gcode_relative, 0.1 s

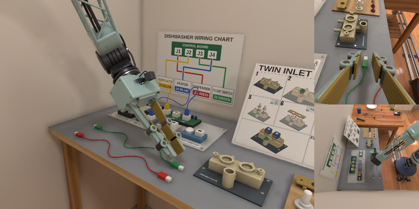R 851 -4 58, -5 -74 -67, -100 7 0, 31. Base. Camera 379 -294 379, 76 56 -33, 60 -80 3

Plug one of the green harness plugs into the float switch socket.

G91 G1 X0.0 Y0.0 Z0.0 A0.0 B0.0 C0.2 S30.8
